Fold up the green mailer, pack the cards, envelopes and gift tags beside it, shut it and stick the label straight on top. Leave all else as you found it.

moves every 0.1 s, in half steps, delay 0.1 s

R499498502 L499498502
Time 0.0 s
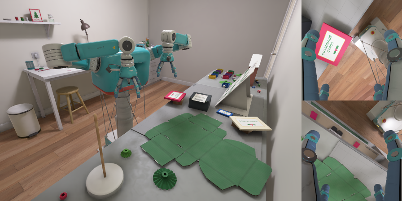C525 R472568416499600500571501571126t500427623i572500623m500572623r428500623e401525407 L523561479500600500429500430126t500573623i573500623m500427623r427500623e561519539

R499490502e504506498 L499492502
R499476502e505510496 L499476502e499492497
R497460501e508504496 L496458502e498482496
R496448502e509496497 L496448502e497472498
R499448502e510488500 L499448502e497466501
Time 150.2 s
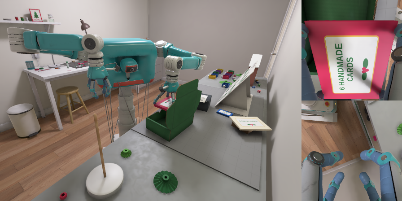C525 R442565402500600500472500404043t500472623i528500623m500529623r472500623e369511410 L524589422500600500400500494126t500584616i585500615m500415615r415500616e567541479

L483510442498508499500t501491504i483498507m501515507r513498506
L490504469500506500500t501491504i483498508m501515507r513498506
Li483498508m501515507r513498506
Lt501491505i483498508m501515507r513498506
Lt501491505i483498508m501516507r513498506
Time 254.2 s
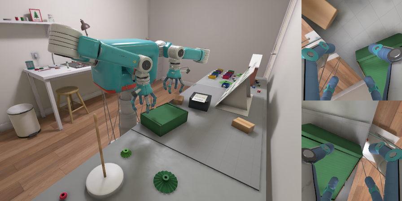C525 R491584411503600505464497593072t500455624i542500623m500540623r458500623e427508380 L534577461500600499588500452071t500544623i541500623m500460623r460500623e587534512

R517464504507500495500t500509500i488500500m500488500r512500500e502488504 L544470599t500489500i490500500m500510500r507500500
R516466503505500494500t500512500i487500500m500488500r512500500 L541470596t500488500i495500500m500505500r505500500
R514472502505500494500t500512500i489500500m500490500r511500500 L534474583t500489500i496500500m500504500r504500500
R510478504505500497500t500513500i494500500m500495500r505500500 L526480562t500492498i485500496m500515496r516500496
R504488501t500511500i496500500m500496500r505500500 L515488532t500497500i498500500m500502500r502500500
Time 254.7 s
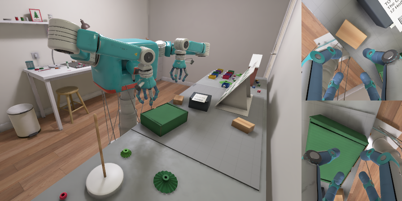C525 R496576412508599510463494593043t500469624i525500624m500525623r475500623e426505380 L545570485500600500588500452047t500531623i530500623m500470623r470500623e594528539

R502494501t500510497i485500494m500485495r514500495 L505496510t500491497i488500496m500511496r511500496
Rt500504500i498500500m500498500r502500500 Lt500500501i506500502m500494502r494500502
Rt500509496i487500495m500488495r512500495
Rt500499501i506500502m500506502r495500502 Li507500502
R503500500500500497500
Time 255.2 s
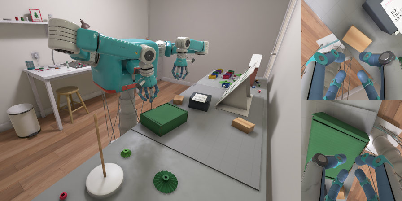C525 R496575412508599511463493593020t500482622i515500621m500515621r484500621e427505380 L546569487500600500588500452040t500527623i527500623m500474623r474500623e594528540

R511502496497500495500
R522504493495500490500
R533506489494502489500
R544510485492502485500
R557512483489502480500
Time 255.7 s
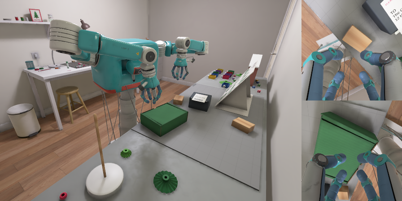C525 R503577410515599507464499593030t500478623i522500623m500522623r478500623e430507380 L546569487500600500588500452043t500528623i529500623m500472623r472500623e594528540

R567512481488500474500
R577512482488500471500
R584510483486498467500
R591508486485496466500
R596506490485494463500
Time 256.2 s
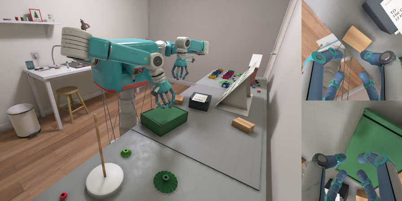C525 R523580405540592496465519592031t500478623i522500623m500522623r478500623e438513382 L546569487500600500588500452043t500528623i529500623m500472623r472500623e594528540

R598504497484490460500
R598502506486486458500
R599500517487482457500
R597498528487478457500e541548517
R589498540486474458500e544542522
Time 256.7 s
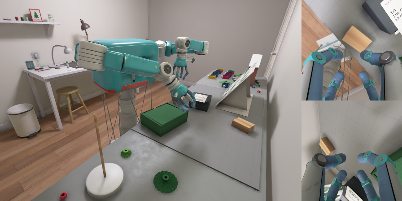C525 R551582406571570493466543584031t500478623i522500623m500522623r478500623e450524385 L546569487500600500588500452043t500528623i529500623m500472623r472500623e594528540

R580498554487470460500e544546525
R570496566485464463500e539548526
R560480571476456461500e534542524
R549458572463446457500
R535446570450438457500
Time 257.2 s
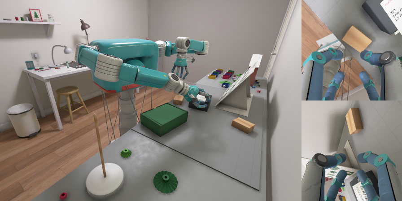C525 R571579422590541513460569561031t500478623i522500623m500522623r478500623e459534392 L546569487500600500588500452043t500528623i529500623m500472623r472500623e594528540

R520448568444438457500
R508464568442438460500
R497480564441440465500
R488494556441444470500e512512513
R482508548442448476500e511514512
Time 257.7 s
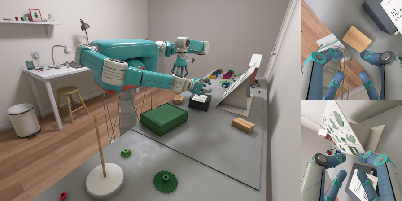C525 R575569441584525548474596495031t500478623i522500623m500522623r478500623e463538395 L546569487500600500588500452043t500528623i529500623m500472623r472500623e594528540

R480522535442452479500
R478530526446456483500
R480534517449460485500e509510511
R479536509453464491500e509514511
R480538501456468493500e508512509
